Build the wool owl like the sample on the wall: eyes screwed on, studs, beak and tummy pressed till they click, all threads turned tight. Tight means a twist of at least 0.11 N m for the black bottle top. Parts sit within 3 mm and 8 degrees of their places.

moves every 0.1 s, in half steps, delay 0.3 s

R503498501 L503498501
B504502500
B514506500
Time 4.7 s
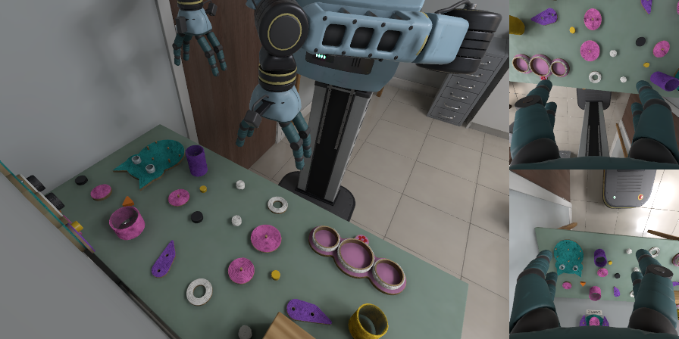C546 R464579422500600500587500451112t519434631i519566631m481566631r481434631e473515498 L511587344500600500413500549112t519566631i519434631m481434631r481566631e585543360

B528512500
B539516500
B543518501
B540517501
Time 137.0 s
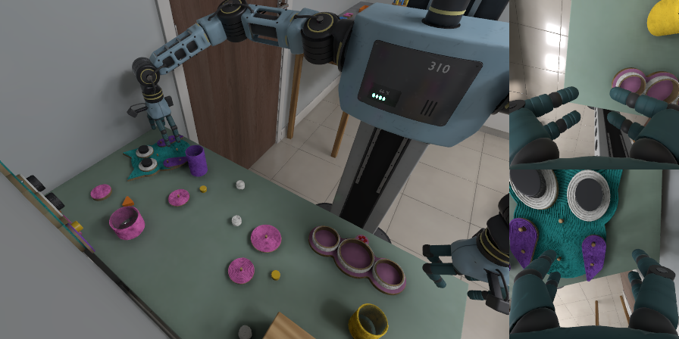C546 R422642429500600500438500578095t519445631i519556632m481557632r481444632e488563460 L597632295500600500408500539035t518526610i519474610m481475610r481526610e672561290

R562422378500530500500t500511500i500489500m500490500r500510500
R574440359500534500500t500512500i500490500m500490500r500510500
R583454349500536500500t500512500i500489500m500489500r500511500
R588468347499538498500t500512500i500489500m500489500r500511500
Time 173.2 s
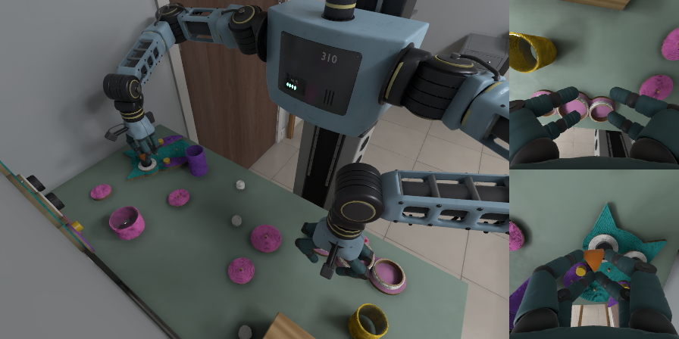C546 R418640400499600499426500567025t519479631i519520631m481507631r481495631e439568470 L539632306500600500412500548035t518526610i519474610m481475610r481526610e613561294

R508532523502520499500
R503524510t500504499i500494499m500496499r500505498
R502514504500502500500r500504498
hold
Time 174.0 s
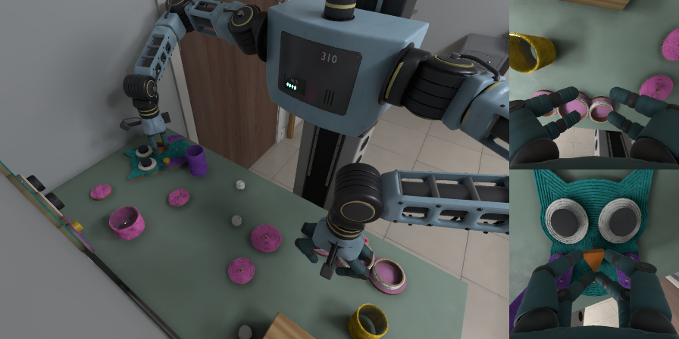C546 R422647413500600500458500591025t519479631i519520632m481508631r481495631e445563480 L539632306500600500412500548035t518526610i519474610m481475610r481526610e613561294

R494502497500514500500
R493504495500514500500
R495504496500512500500
R499506498
R500508500
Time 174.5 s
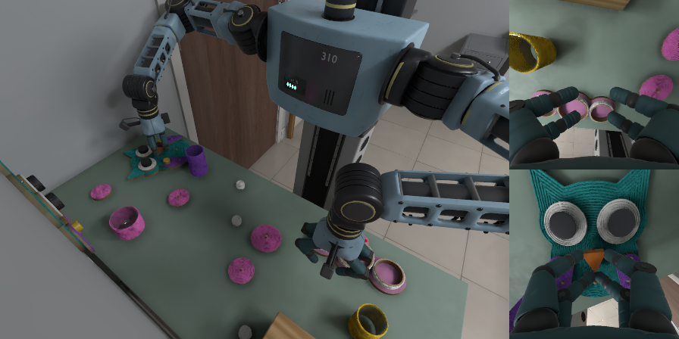C546 R421648412500600500463500593025t519479631i519520632m481508631r481495631e445563479 L539632306500600500412500548035t518526610i519474610m481475610r481526610e613561294

R501510502
R501510502
R503508501
R503508501
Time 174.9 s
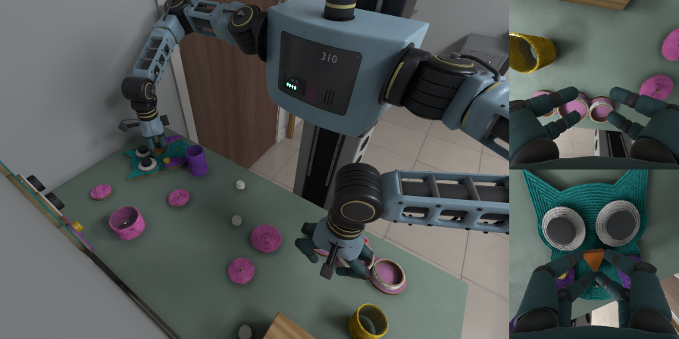C546 R421649412500600500466500594025t519479631i519520632m481508631r481495631e444564478 L539632306500600500412500548035t518526610i519474610m481475610r481526610e613561294

hold
R500502500
hold
hold
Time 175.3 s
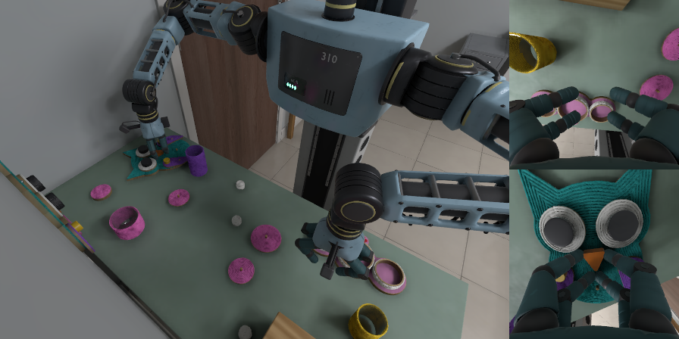C546 R421650412500600500466500594025t519479631i519520631m481508631r481495631e444564478 L539632306500600500412500548035t518526610i519474610m481475610r481526610e613561294

hold
R503500501
Rt500502499i500497499m500498499r500502499
R503498501t499500500i500499500m500499500r500499500
R503496501t500498500i500502500m500502500r500498500
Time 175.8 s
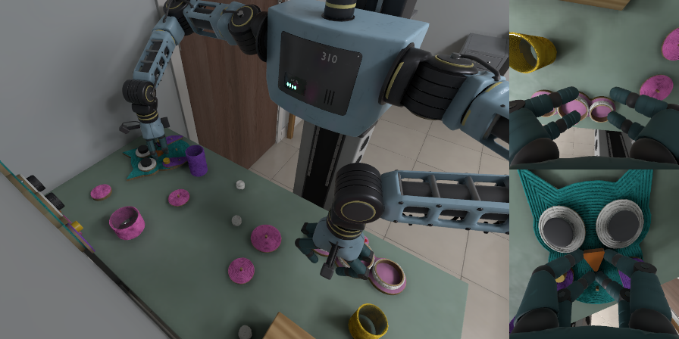C546 R420650412500600500466500594025t518479631i519520631m481508631r481495631e444564478 L539632306500600500412500548035t518526610i519474610m481475610r481526610e613561294

Rt500496500i500504500m500505500r500496500
R501492502t501492500i500508500m500514500r500487500
R501486502t500492500i500505500m500515500r500483500
R500480500t500492500i500501500
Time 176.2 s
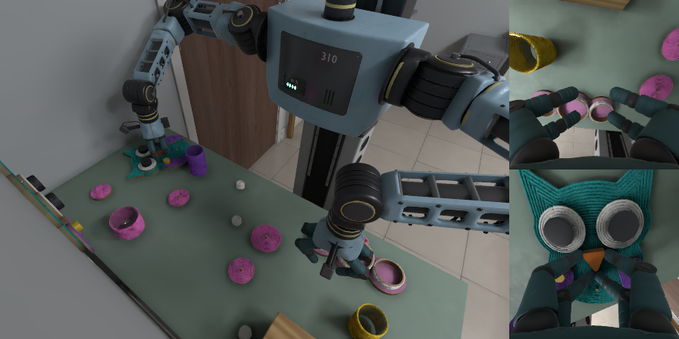C546 R421650412500600500466500594027t518478631i519521632m481508631r481493631e444564478 L539632306500600500412500548035t518526610i519474610m481475610r481526610e613561294

R502478499t500496500
R503480501t500504500i500494500m500495500r500505500
R505486502t500505500i500494500m500495500r500505500
R507494501t500505500i500494500m500495500r500505500
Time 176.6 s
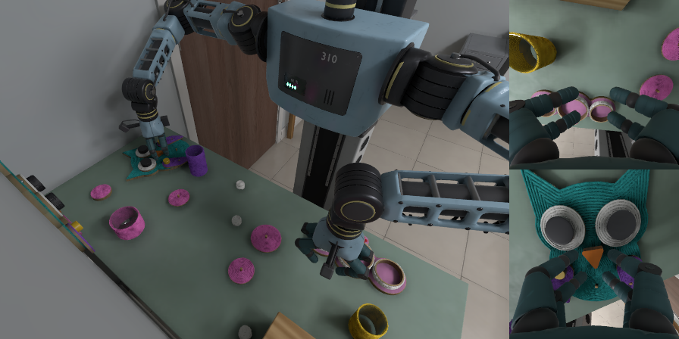C546 R421649412500600500466500594040t518470631i519526632m481522631r481479631e445564478 L539632306500600500412500548035t518526610i519474610m481475610r481526610e613561294

R510500502t500505500i500494500m500495500r500505500
Rt500505500i500494500m500495500r500505500
R505502502t500505500i500494500m500495500r500505500
R503502501t500505500i500494500m500495500r500505500
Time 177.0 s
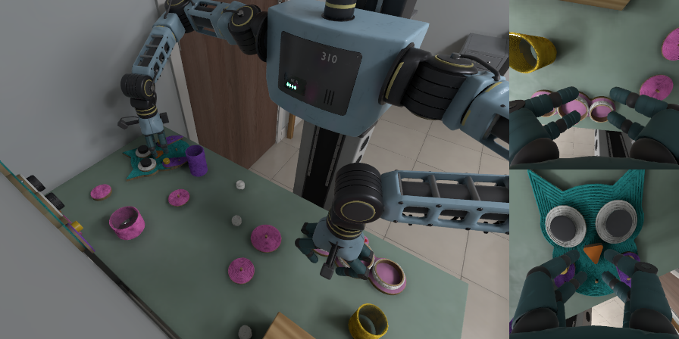C546 R421646412500600500466500594031t518473631i519521632m481519631r481482631e445563479 L539632306500600500412500548035t518526610i519474610m481475610r481526610e613561294

Rt500505500i500494500m500495500r500505500
Rt500505500i500494500m500495500r500505500
Rt500505500i500494500m500495500r500505500
Rt500505500i500494500m500495500r500505500
